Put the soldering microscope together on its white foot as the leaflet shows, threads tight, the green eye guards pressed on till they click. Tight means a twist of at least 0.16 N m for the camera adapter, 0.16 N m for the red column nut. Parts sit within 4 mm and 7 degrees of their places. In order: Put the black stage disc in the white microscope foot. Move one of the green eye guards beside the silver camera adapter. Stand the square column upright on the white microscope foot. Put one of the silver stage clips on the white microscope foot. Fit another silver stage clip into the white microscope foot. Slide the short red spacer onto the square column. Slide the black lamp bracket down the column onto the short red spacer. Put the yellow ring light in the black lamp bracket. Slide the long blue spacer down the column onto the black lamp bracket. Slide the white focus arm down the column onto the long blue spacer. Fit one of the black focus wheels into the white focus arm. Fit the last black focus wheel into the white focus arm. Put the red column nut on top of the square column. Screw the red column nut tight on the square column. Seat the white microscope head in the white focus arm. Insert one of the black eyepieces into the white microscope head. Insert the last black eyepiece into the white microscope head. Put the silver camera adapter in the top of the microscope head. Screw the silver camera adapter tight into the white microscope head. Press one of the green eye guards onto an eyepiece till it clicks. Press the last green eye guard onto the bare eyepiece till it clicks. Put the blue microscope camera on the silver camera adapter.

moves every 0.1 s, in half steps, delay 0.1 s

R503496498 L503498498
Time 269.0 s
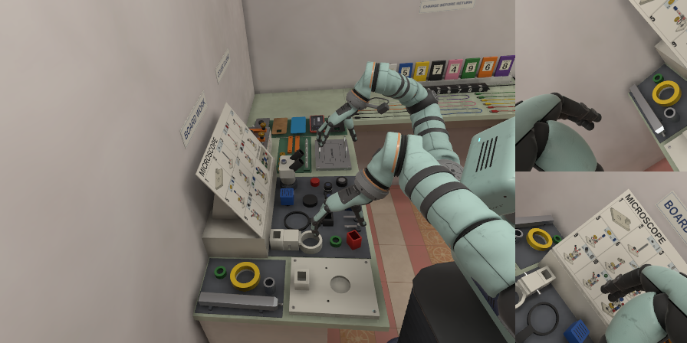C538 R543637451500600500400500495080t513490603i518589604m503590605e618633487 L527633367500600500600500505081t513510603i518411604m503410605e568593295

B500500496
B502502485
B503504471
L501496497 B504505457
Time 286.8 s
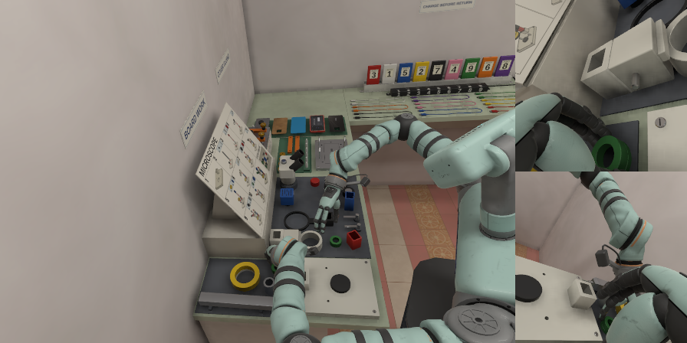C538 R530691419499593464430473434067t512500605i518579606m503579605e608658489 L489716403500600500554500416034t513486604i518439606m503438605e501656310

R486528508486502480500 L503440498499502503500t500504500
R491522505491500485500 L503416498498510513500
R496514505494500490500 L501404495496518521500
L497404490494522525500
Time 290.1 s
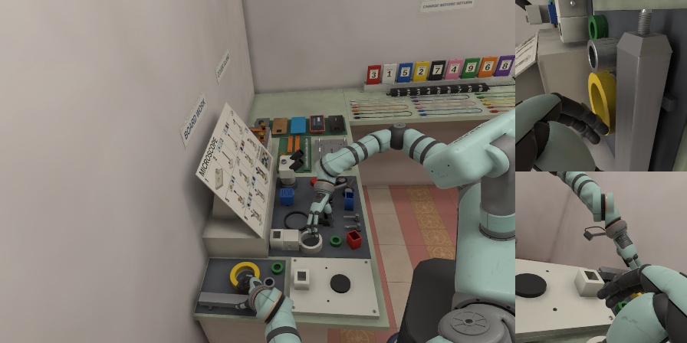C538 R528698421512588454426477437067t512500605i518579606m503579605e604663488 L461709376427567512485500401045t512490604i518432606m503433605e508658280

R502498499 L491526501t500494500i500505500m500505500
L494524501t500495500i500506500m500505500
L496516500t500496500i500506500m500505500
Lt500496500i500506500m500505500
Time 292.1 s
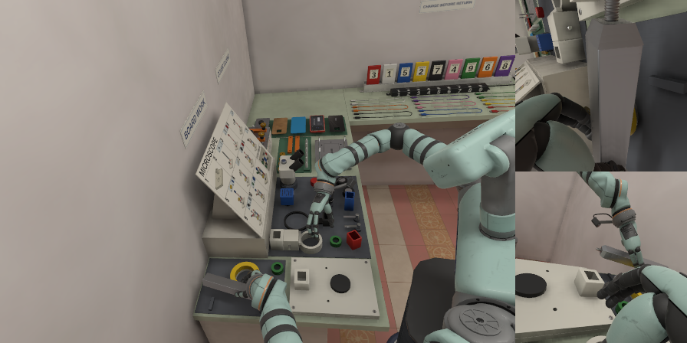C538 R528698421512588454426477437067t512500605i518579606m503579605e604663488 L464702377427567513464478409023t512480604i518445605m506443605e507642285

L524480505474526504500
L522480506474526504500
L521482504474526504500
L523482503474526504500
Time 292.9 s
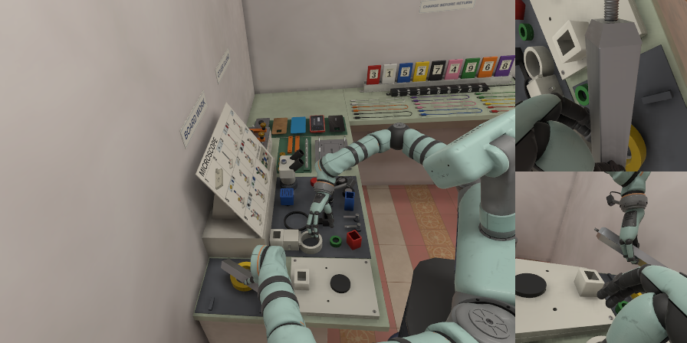C538 R528698421512588454426477437067t512500605i518579606m503579605e604663488 L473695379429569515436446446023t513479604i518445605m507444605e506634294

L522480506474526504500
L523480503474524504500
L523480503474524504500
L522482506474526504500m496522489
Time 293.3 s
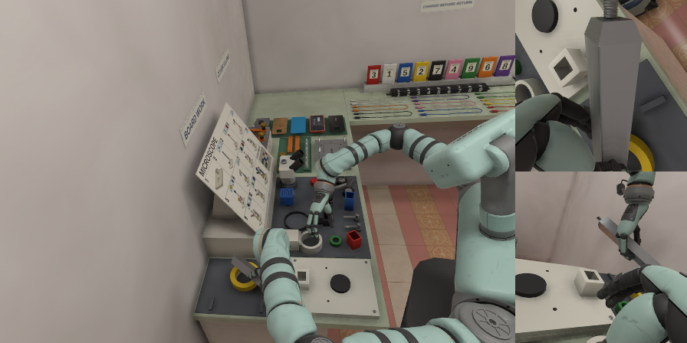C538 R528698421512588454426477437067t512500605i518579606m503579605e604663488 L477692380430570515429435472023t513480604i519445605m509444605e506631301

L521482504474526504500
L521482504474526504500m498521490e502482538
L521482504474526504500m504516493e503480545
L521480504474524504500i499537478m504513494
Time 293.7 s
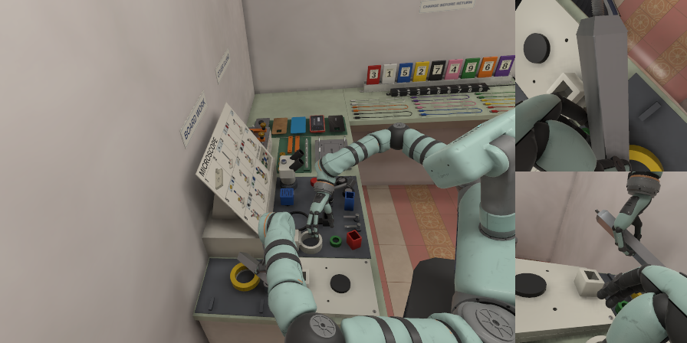C538 R528698421512588454426477437067t512500605i518579606m503579605e604663488 L481689381431571516428430500021t521479604i517444605m501447604e507627308

L523480503474524504500t501450464m501515492
L523482503474526504500
L521482504474526504500
L521480504473526505500t500451465i498538477m503515493
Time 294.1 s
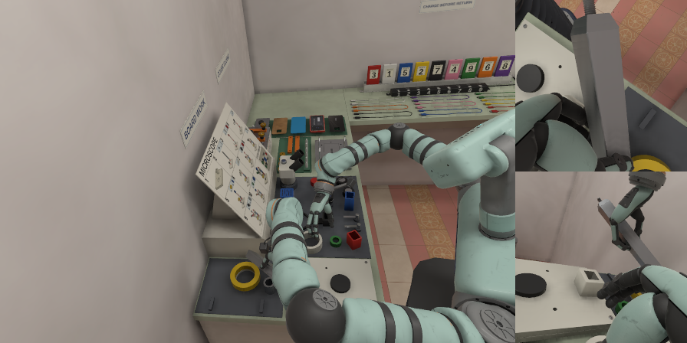C538 R528698421512588454426477437067t512500605i518579606m503579605e604663488 L486686382432572515433431527021t521479604i517443605m501447604e508623316

L523482503473526505500
L524482505474526504500
L521482504474526504500t499450465m502516492
L521482504474526504500
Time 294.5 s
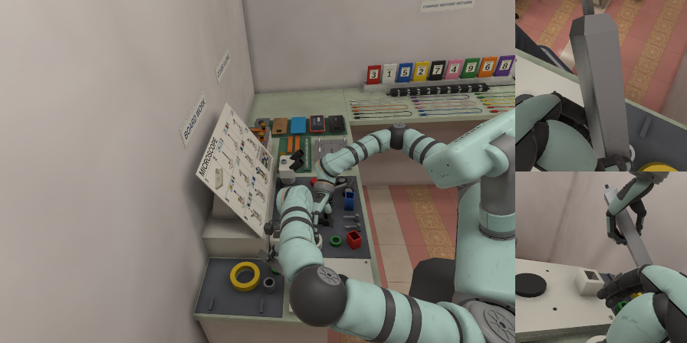C538 R528698421512588454426477437067t512500605i518579606m503579605e604663488 L490683384433573514443437553021t520479604i518443605m502446605e510619323

L521482504474524504500
L523482503474524504500
L523480503474526504500t504451466i497537478m503520490
L523482503474526504500
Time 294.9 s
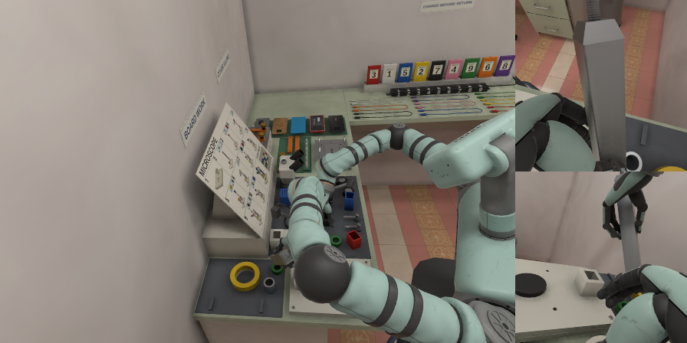C538 R528698421512588454426477437067t512500605i518579606m503579605e604663488 L494680385434574512457449575023t512478604i519443605m501442606e514616330

L520482502474526504500
L520482502474526504500t511452467m503524488
L523482503474526504500
L523482503474526504500t518453468i497534479m504526487
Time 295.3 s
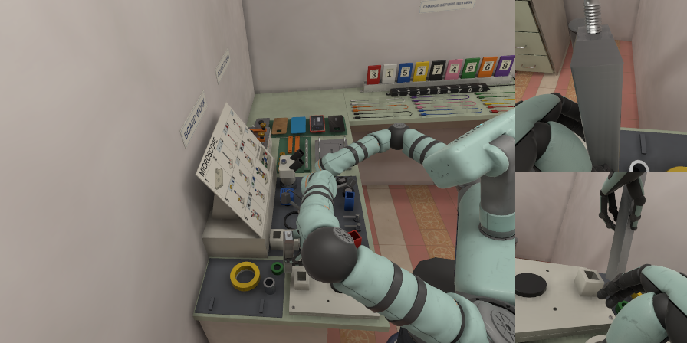C538 R528698421512588454426477437067t512500605i518579606m503579605e604663488 L498677386434574511476465590022t501477602i519446605m498440606e518612337

L521482504474526504500
L521482504474526504500t520451467i497533480
L522482501474524504500
L522482501475524505500
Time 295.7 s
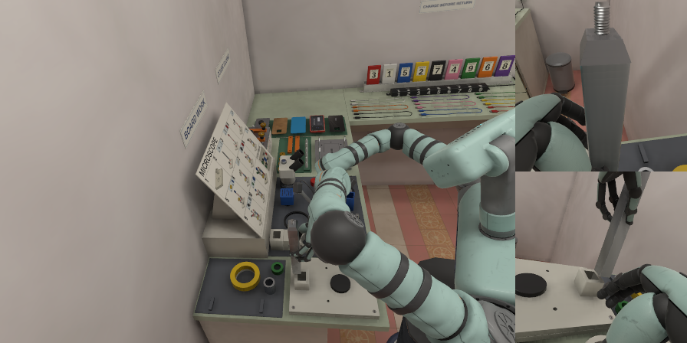C538 R528698421512588454426477437067t512500605i518579606m503579605e604663488 L503674387434574509495483599022t502479603i518446605m497441605e523609342

L520482502477524504500t519450466e522488522
L515494502482520501500e521488520
L509516499488510500500e509502518
L505522497496504500500t517449465i498534479m507523489e498514515
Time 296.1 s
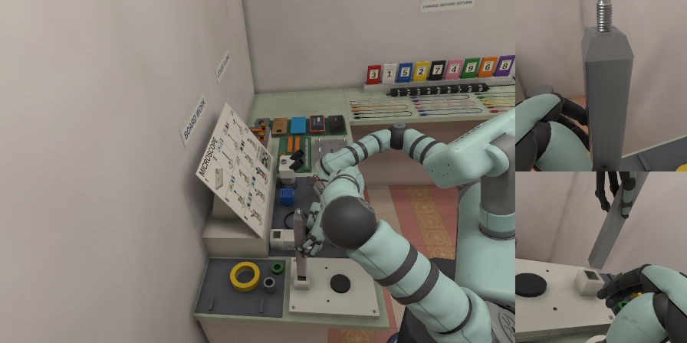C538 R528698421512588454426477437067t512500605i518579606m503579605e604663488 L506673388433574508511499599023t506480603i519446605m498443605e527607347

hold
hold
hold
hold
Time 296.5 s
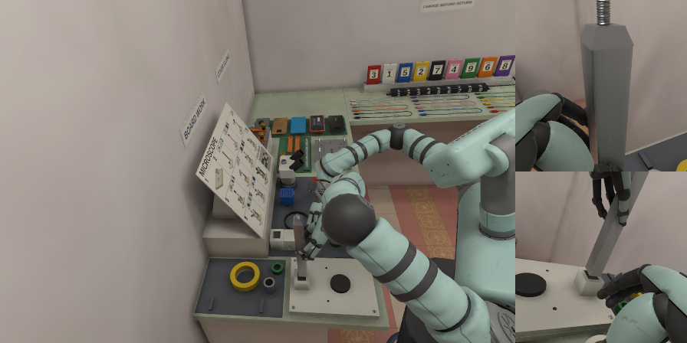C538 R528698421512588454426477437067t512500605i518579606m503579605e604663488 L506676388434574508512500599023t510480604i518445605m498445605e527608347

hold
hold
L501498495
hold
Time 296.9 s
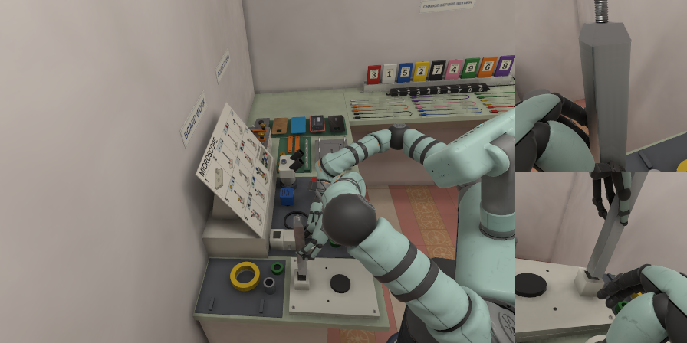C538 R528698421512588454426477437067t512500605i518579606m503579605e604663488 L507675388434574508512500599023t512480604i518445605m498445604e527608347

Li499536478m506519490
hold
hold
L501496497497502502500
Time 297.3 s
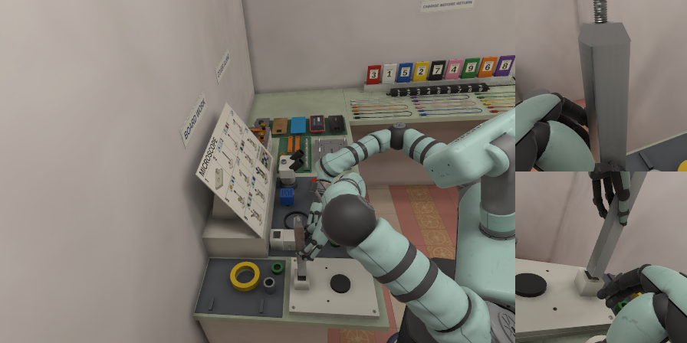C538 R528698421512588454426477437067t512500605i518579606m503579605e604663488 L507676387434574508512500599023t512480604i518445605m502445605e527608347

L500498496495502503500
L500498496492502502500
L500498496492502502500
L501502495
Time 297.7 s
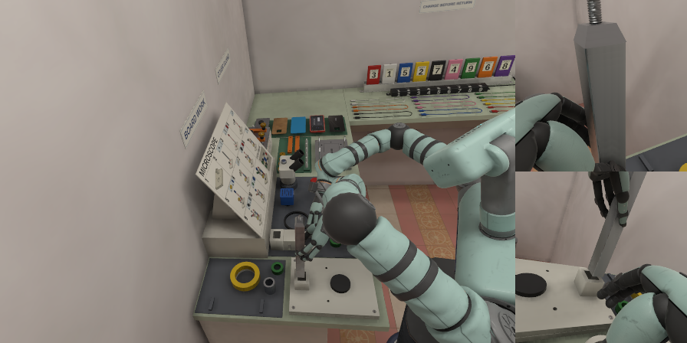C538 R528698421512588454426477437067t512500605i518579606m503579605e604663488 L506676387432574505514505599023t512480604i518445605m502445605e528608349

L502504496
L502504496
hold
L501502497
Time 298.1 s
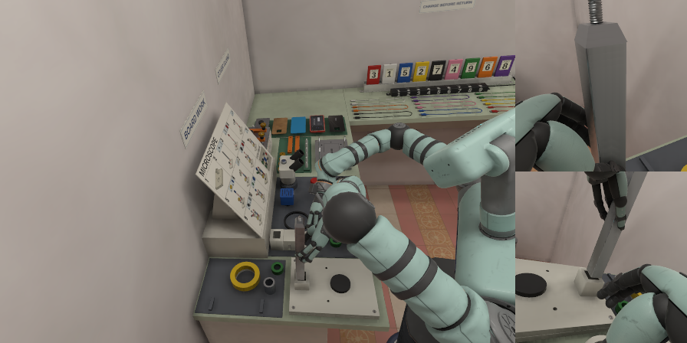C538 R528698421512588454426477437067t512500605i518579606m503579605e604663488 L506678387432573505514506599023t512480604i518445605m502445605e528609349

L501504497
L502504496
L502506496
hold
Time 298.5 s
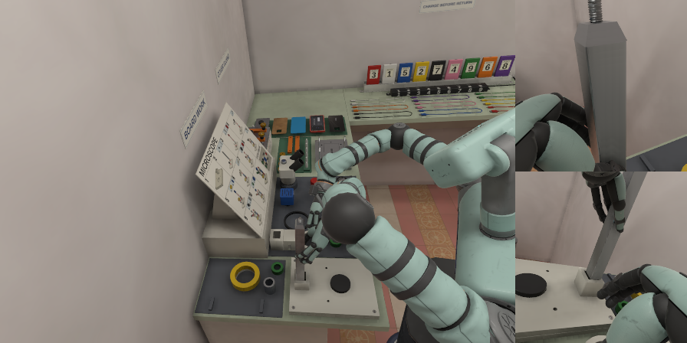C538 R528698421512588454426477437067t512500605i518579606m503579605e604663488 L506679387432573505514506599023t513480604i518445605m502445605e527610350

hold
L497504499
hold
L499500498
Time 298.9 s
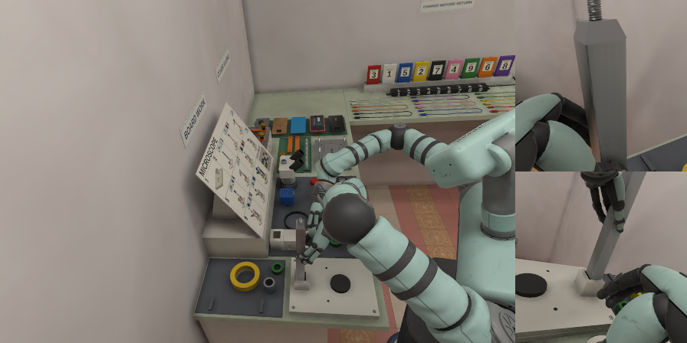C538 R528698421512588454426477437067t512500605i518579606m503579605e604663488 L506679387432573505514506599023t514480604i518445605m503445604e527610350

L501490497
L502478496
L503478498
hold
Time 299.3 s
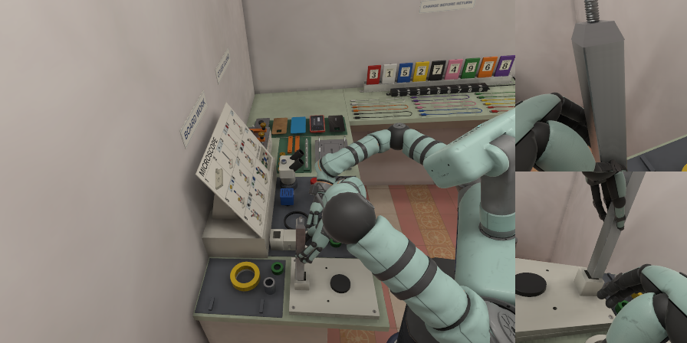C538 R528698421512588454426477437067t512500605i518579606m503579605e604663488 L506677387432573505514506599023t513481604i518445605m503445604e528608349

hold
hold
L500496496499502498500
L498498497499504494500
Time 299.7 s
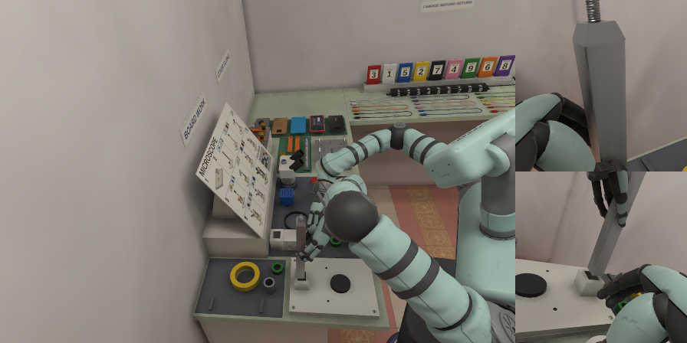C538 R528698421512588454426477437067t512500605i518579606m503579605e604663488 L507676387432573505514506599023t513481604i518445605m503445604e528608349

L499498498500504493500
L501498497500504493500
L502502496
L502504496
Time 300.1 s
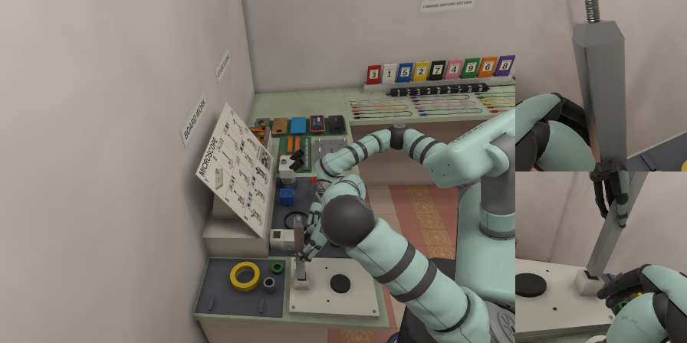C538 R528698421512588454426477437067t512500605i518579606m503579605e604663488 L506677387436577506517506598023t513481604i518445605m503445604e526609347

L501502497
L501500497
L502500496
L502504496t507448464m502518491
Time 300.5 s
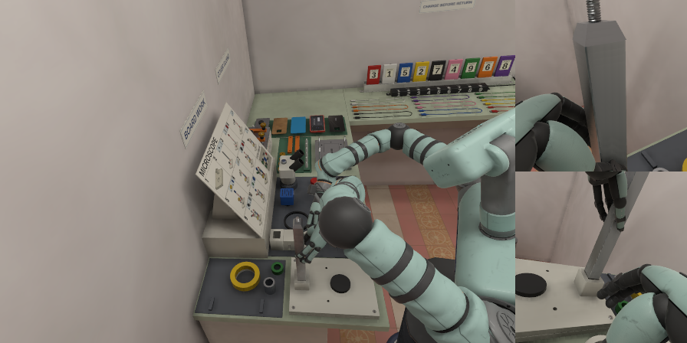C538 R528698421512588454426477437067t512500605i518579606m503579605e604663488 L506678387436577506517506598023t513481604i518445605m503445604e526610347

L502504496
L502504499
Lm498517493
L500502496
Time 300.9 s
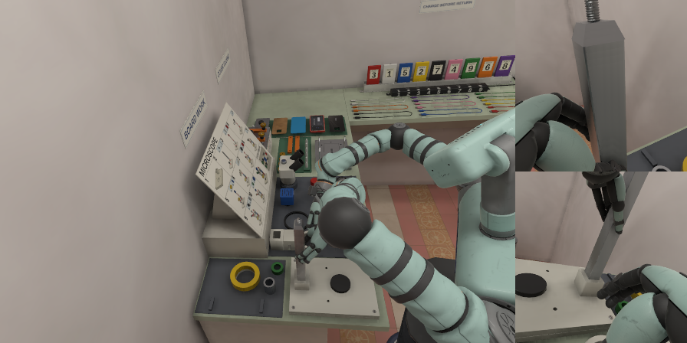C538 R528698421512588454426477437067t512500605i518579606m503579605e604663488 L506680387436577507517506598023t513481604i518445605m507445604e525611348

hold
Lm500518491
hold
L502500496
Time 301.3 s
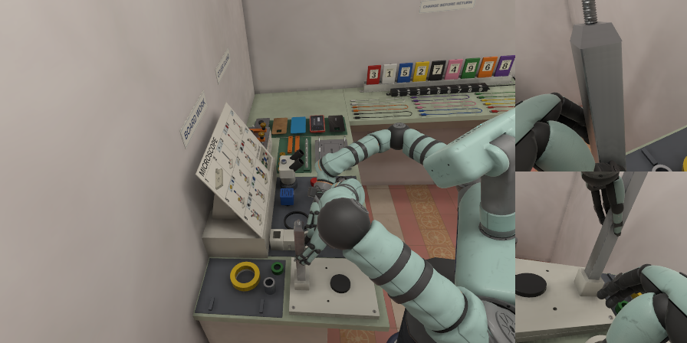C538 R528698421512588454426477437067t512500605i518579606m503579605e604663488 L506680387436577506517506598023t512480604i517445605m505445605e525611348

L502506496
L502514496
L501520497
L501520497
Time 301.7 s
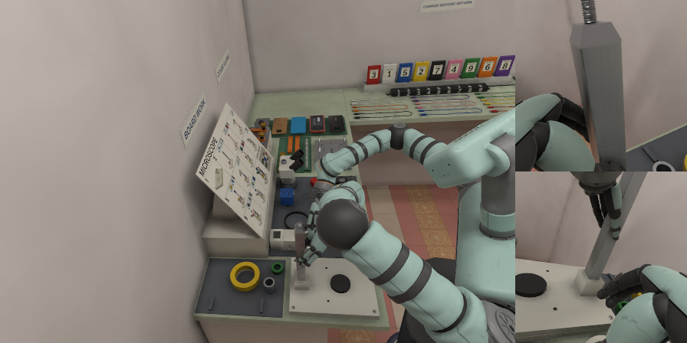C538 R528698421512588454426477437067t512500605i518579606m503579605e604663488 L506684387436577506517506598023t512480604i517445605m505445605e524613349

L502516496
L502510496
L502504496
L502500496
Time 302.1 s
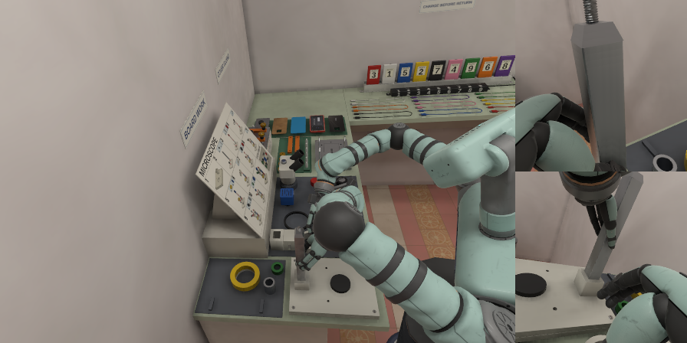C538 R528698421512588454426477437067t512500605i518579606m503579605e604663488 L506687387436577506517506598023t512480604i517445605m505445605e523615350

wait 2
Lt506456477i499529485m499513494
Lt501483496i500511497m500505499
L503496498t500501500i500499500m500499500
hold
Lt500501500i499498500m500498500
